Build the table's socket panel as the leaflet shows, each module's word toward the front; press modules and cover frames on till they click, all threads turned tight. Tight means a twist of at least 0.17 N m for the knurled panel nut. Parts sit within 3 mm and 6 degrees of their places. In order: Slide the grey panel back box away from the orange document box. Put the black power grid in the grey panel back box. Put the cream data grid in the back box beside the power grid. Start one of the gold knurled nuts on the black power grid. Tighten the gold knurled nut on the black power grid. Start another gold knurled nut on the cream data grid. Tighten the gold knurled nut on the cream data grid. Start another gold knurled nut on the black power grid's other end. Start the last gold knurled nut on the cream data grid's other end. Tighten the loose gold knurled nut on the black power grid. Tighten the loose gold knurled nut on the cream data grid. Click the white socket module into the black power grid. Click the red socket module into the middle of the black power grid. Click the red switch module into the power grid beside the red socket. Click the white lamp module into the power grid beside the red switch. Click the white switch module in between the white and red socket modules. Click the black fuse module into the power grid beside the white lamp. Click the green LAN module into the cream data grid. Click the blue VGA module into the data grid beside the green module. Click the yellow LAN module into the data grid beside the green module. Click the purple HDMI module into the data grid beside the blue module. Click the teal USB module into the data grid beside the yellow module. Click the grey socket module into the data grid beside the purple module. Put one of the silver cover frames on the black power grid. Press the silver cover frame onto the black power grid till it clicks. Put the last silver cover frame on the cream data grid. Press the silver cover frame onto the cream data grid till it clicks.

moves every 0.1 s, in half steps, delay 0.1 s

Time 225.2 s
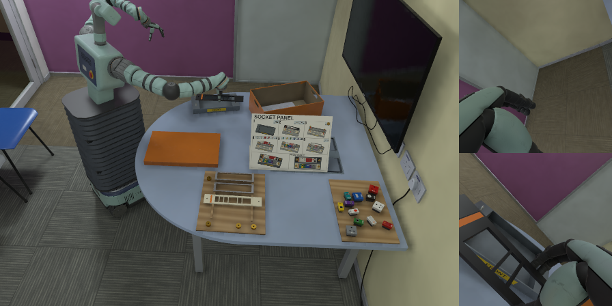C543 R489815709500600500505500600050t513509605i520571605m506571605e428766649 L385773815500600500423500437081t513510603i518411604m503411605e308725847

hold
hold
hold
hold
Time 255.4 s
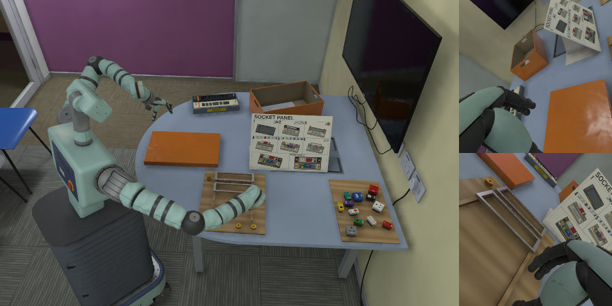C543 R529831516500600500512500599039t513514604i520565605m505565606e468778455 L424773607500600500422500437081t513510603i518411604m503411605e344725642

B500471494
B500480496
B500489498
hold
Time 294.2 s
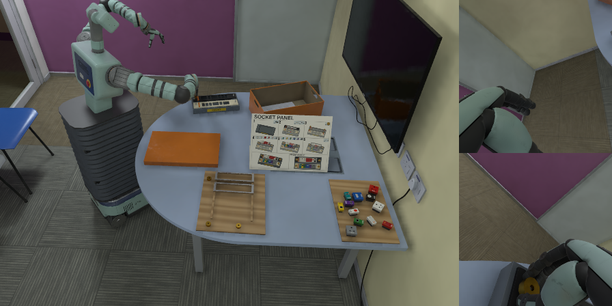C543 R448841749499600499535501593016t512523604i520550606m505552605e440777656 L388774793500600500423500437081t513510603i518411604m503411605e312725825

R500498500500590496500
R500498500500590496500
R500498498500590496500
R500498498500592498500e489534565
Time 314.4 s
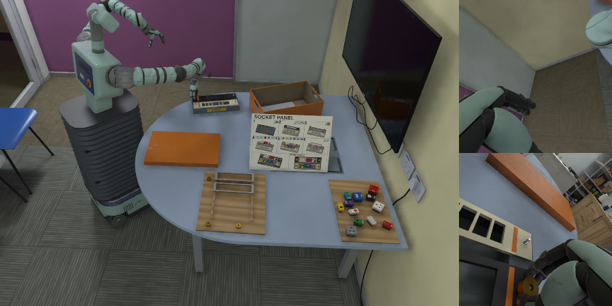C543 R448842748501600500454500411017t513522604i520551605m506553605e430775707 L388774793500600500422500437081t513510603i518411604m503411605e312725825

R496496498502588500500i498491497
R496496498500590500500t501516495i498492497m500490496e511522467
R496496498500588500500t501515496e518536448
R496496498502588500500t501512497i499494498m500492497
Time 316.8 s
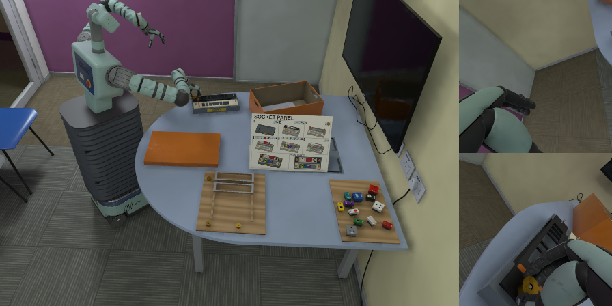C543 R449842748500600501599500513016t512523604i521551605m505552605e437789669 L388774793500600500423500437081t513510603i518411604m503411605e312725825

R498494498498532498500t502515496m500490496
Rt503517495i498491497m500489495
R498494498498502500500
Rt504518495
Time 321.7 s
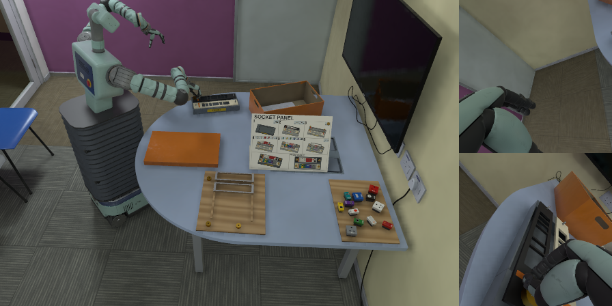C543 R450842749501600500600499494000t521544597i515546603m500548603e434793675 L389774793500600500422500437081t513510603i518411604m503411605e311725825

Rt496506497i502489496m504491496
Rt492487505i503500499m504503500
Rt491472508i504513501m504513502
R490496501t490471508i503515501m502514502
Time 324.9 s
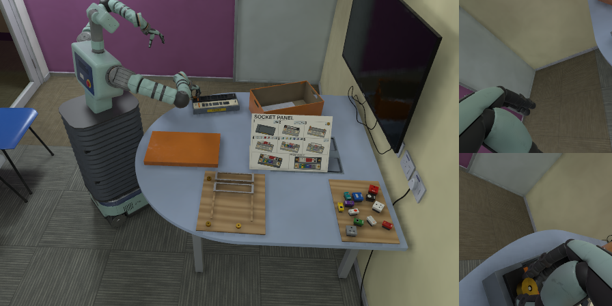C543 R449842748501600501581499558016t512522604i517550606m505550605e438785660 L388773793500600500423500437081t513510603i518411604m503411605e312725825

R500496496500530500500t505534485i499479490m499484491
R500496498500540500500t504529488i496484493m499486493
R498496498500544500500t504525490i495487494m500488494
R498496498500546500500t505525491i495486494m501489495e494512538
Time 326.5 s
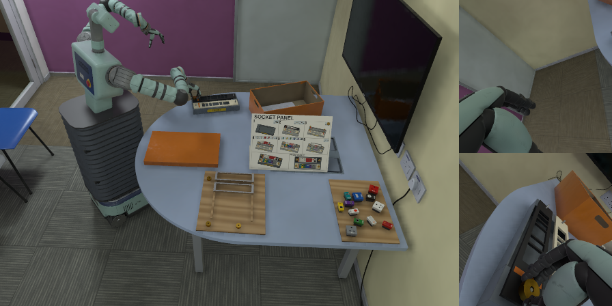C543 R449842748501600500600499494013t503523603i521547605m503551605e435792674 L388774793500600500423500437081t513510603i518411604m503411605e312725825

Rt501498500i500501500m499501500
Rt501498500i499502500m499501500
Rt501496500i499504499m499504499
Rt505492501i499514499m501510500
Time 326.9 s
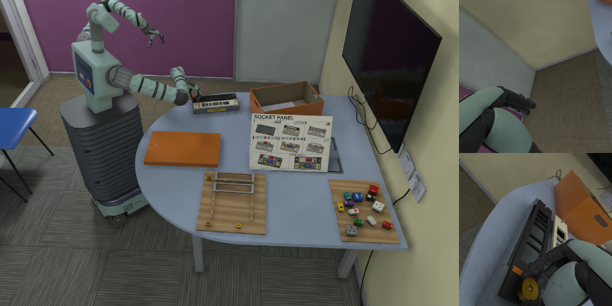C543 R449842747500600500600500494019t503520603i522550606m501554605e435792674 L388773793500600500422500437081t513510603i518411604m503411605e312725825

Rt507492501i500518498m502511500
Rt507496501i498513499m503507500
Ri498504500
Rt503501500i499499501m502501500
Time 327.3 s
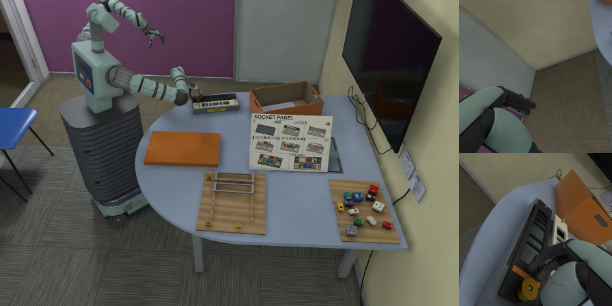C543 R449842747500600500600500494038t510514604i521566604m504563605e435792674 L388773793500600500422500437081t513510603i518411604m503411605e312725825

hold
hold
hold
R498478498
R498454498
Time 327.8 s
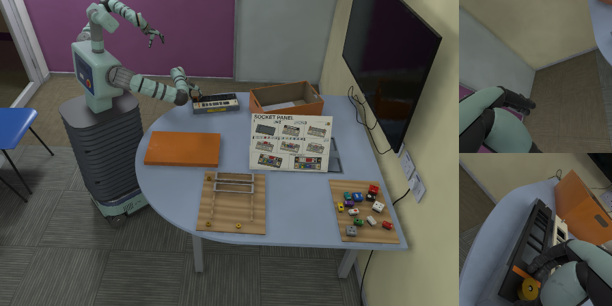C543 R449841747500600500600500494037t512515604i520564605m505564605e435792674 L388774793500600500423500437081t513510603i518411604m503411605e312725825

R498432498
R499414494500502502500
R505416474501502510500
R513432453504500521500
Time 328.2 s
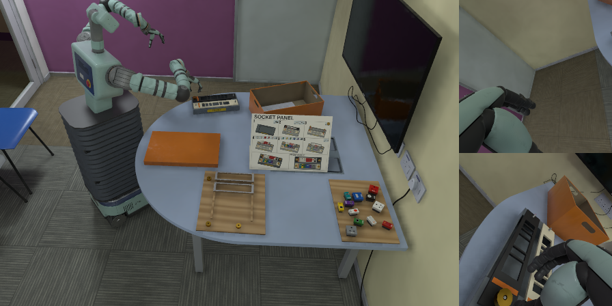C543 R449824745498600501600503493037t512515604i520564605m505564605e439783672 L388774793500600500422500437081t513510603i518411604m503411605e312725825

R522460426507502533500
R528482402508502543500
R531494393507502545500
R529498390508502541500
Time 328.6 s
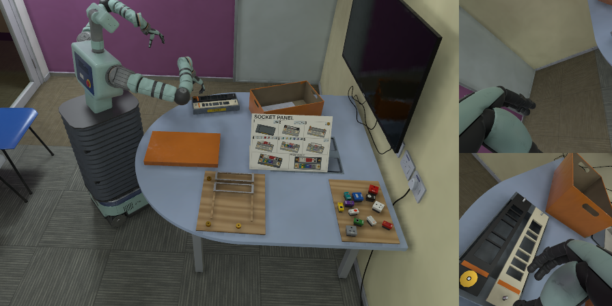C543 R454819729473596506596527493037t512515604i520564605m505564605e439778656 L388773793500600500422500437081t513510603i518411604m503411605e312725825

R527498390508502535500
R527496392509502527500e467482410
R525498394508504519500e463480416
R523498392507504511500e458470419
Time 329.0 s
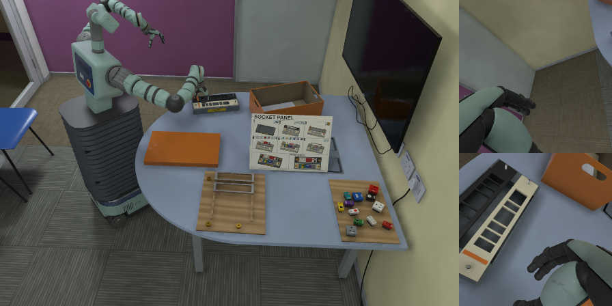C543 R459819705451586513587550495037t512515604i520564605m505564605e433773633 L388773793500600500422500437081t513510603i518411604m503411605e312725825

R524498390508504505500e452462421
R522498390508504499500e449458428
R519498393508502497500
R519498393506502497500
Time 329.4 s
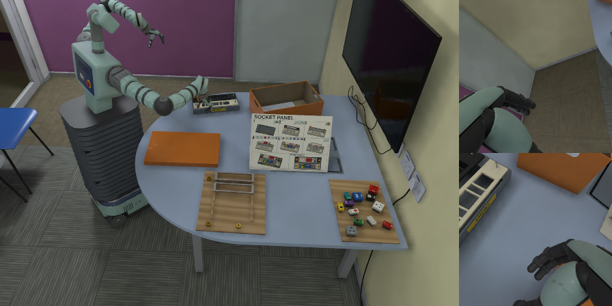C543 R465819682450584521585552496037t512515604i520564605m505564605e423765615 L388773793500600500422500437081t513510603i518411604m503411605e312725825

R519498393507504495500e451492451
R517498391507504495500e448524454
R516498387503502492500e452532461
R514500389499502490500i500499500m500499500e453534467
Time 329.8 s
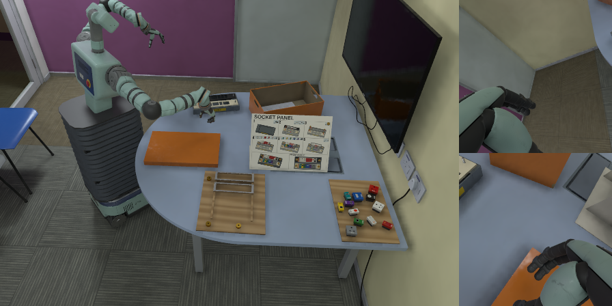C543 R470818658454585527587548497037t512515604i520564605m505564605e411762604 L388773793500600500422500437081t513510603i518411604m503411605e311725825

R509500390495500487500t501504500i500498500m500498500e453534471
R507498394492500485500t500500501i500499500m500499500e452534475
R505498392488500483500t500505500i499497500m500498500
R503498392486498480500t500500501i500499500m500499500
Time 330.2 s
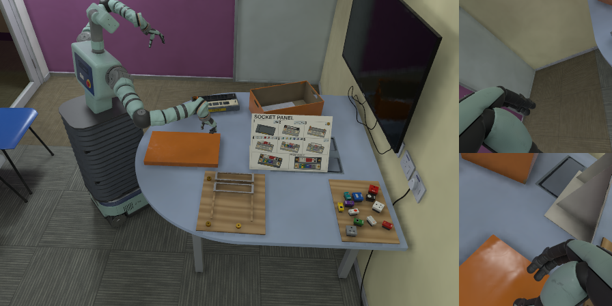C543 R474818631465591524593537495033t513516605i520562605m505563605e397771596 L388774793500600500422500437081t513510603i518411604m503411605e312725825

R503500394486498478500
R503500394486498478500t500499500
R503500394484498480500
R503502394484498480500i500499500
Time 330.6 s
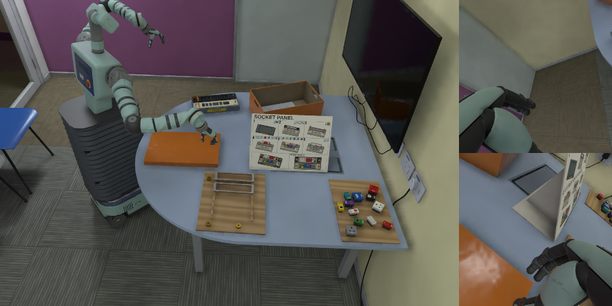C543 R475818610479596515597522494032t513517605i520562605m505562605e390776593 L388773793500600500422500437081t513510603i518411604m503411605e312725825

R503506394484498478500
R503514396484498478500t500501500m500499500
R503536412486498482500
R501560432489500487500
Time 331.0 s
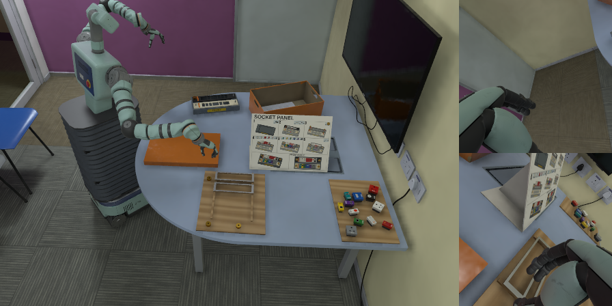C543 R477822584495600504600505494031t513517605i520561605m505561605e384784594 L388773793500600500422500437081t513510603i518411604m503411605e312725825

R501578456493500491500
R498588480496500496500
R498580496498500498500
R498560502
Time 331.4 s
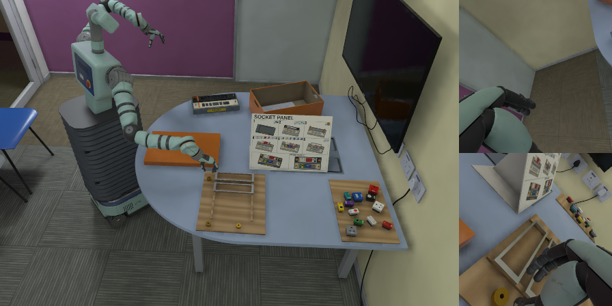C543 R478837577500600501600500494030t513518605i520561605m505561605e385791597 L389773793500600500422500437081t513510603i518411604m503411605e312725825

R498532504
R498510504
hold
hold
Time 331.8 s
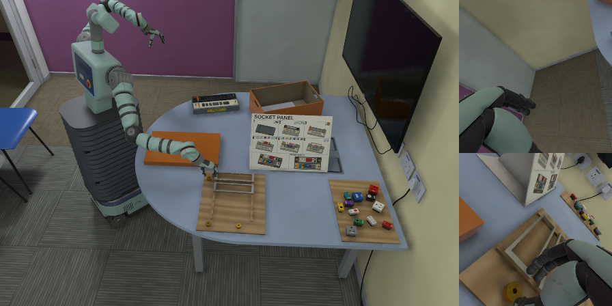C543 R478844578500600500600500494030t513518605i520561605m505561605e385796599 L388773793500600500423500437081t513510603i518411604m503411605e312725825

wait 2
R496514502
R496530504t500503500i500497500m500498500
R498530504t500505500i500495500m500496500
R498524502t500505500i500495500m500496500
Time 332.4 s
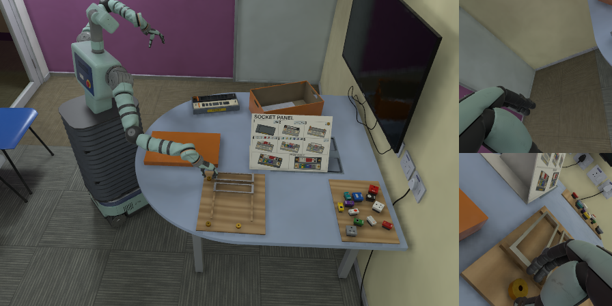C543 R478848578500600501600500494029t513518605i520560605m505560605e386797600 L388773793500600500423500437081t513510603i518411604m503411605e312725825

R496514502t500505500i500495500m500496500
Rt500505500i500495500m500497501
R498510500500500502500t500499500i500499500
Rm500496500
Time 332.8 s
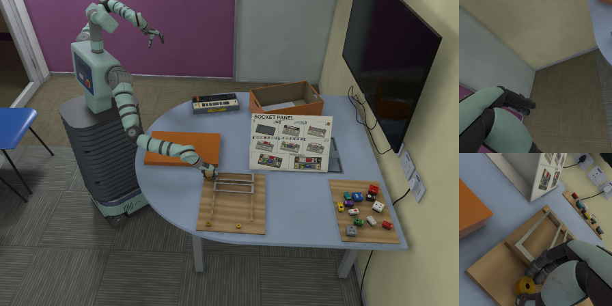C543 R478850578501600500600498494020t513523605i521555606m505557605e386799601 L388773793500600500422500437081t513510603i518411604m503411605e312725825

Rm500495500
Rt500501500
R494508499m500495500
R494488499
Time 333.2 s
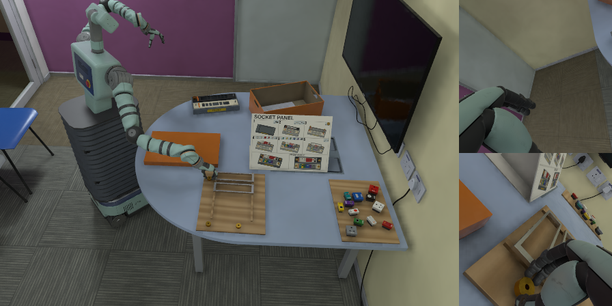C543 R478850578502600499600498494021t512521605i520555606m505555606e386799601 L388774793500600500423500437081t513510603i518411604m503411605e312725825

R494462499m500494500
R498426500t500506499i499497499m500499499
R498404504500498500500t501512497i499494499m500497498e494462479
R496398516500492500500t500503500i500498500m500497500
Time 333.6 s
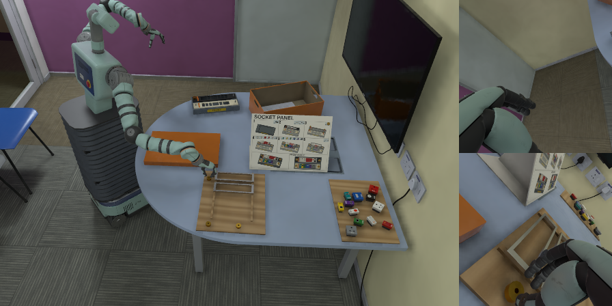C543 R478840578500600500600500494014t513525605i520553605m505550605e384793597 L389773793500600500422500437081t513510603i518411604m503411605e312725825

R497402530498482500500t500503501i500497501m500496501
R499416552496470500500t500501501i500497501
R499432572494460499500t500504500i500495500m500495500
R497454590494448501500t500506500i500493500m500495500
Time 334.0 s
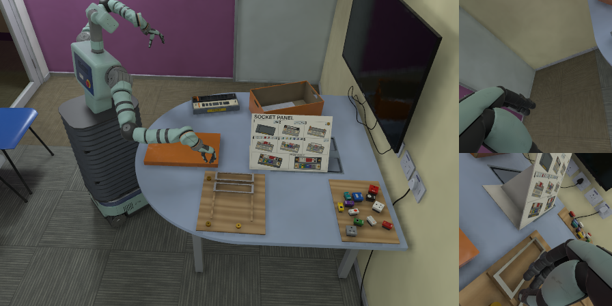C543 R478820587501600497599499511006t513530605i520549606m505546606e383785594 L388773793500600500423500437081t513510603i518411604m503411605e312725825

R495472604492440501500i500493500
R496484612492436501500t500505500
R496492614492436503500t500507498i499494498m500496498
R496496614491436505500t501511496i499494498m500495497
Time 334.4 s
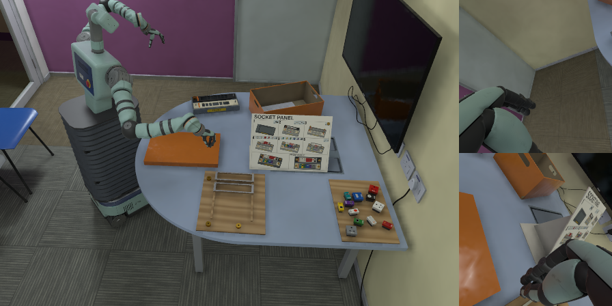C543 R478815606503600491588502548000t513534605i520543606m505542606e385784594 L388773793500600500423500437081t513510603i518411604m503411605e312725825

R496498612491434505500t500504499i500499500m500498499
R496498612491434507500e558490524
R496496614489436507500e567486531
R496496616491436507500t500503499m500499500
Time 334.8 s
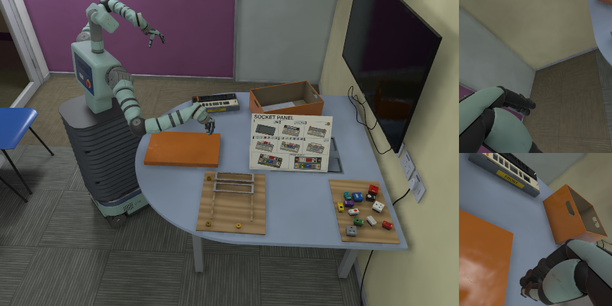C543 R477816634504599484550512586000t512535605i520541605m505542605e399780599 L388773793500600500423500437081t513510603i518411604m503411605e312725825

R494496614493432509500
R489496609495430508500m500499499
R485494607497426506500
R481494603502424504500
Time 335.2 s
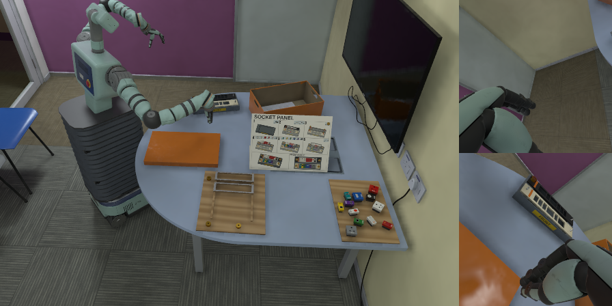C543 R476816658508598481500519598000t512535605i520541605m505542606e415776609 L389773793500600500423500437081t513510603i518411604m503411605e312725825

R480494596506422505500e557518566
R477496590506422501500
R475496586506424497500
R471494581507424495500
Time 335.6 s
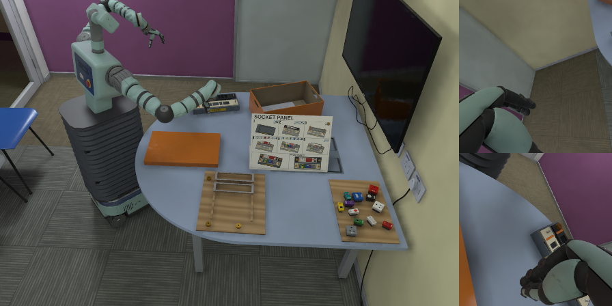C543 R473816676514598488451517586000t512535605i520541605m505542605e424778620 L389774793500600500423500437081t513510603i518411604m503411605e312725825

R472494579507424493500
R472496578505426488500
R472498578501426486500
R472496576499426486500e527512573
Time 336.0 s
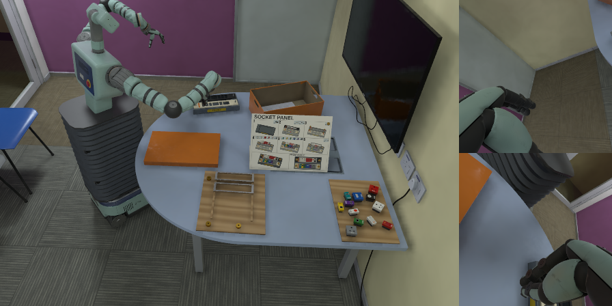C543 R468815695523597503413519546000t512535605i520541605m505542605e431781633 L388773793500600500423500437081t513510603i518411604m503411605e312725825

R473496570495428485500
R473496564492428485500e527478567
R476496558487426487500e528454561
R477496548485426490500e526444561
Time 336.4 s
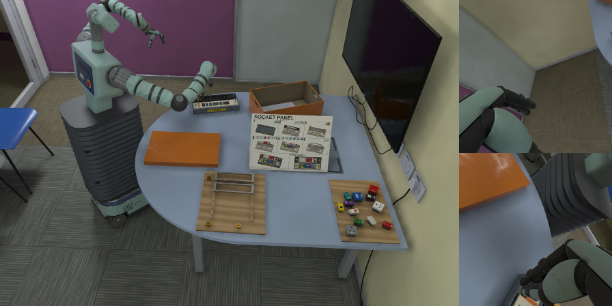C543 R462815711528595514405529491000t512535605i520541605m505542605e437780648 L389773793500600500423500437081t513510603i518411604m503411605e312725825

R478494540483426494500e522442563
R480494534480428496500e517442564
R483496530478428498500e511444564
R486496523480434500500e506452559
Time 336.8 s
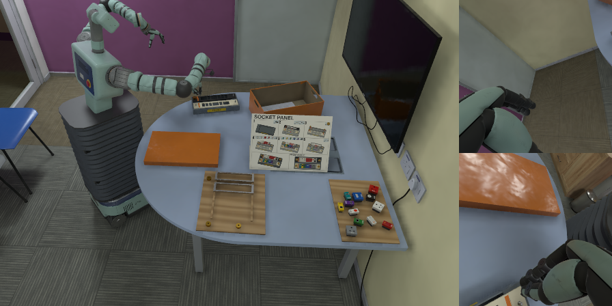C543 R458815720524596516427529438000t512535605i520541605m505542605e442767661 L388774793500600500423500437081t513510603i518411604m503411605e312725825

R486496515482442502500e501458548
R487496511486452503500e500466540
R489498507488458503500e498472534
R489502509485450505500e496476536
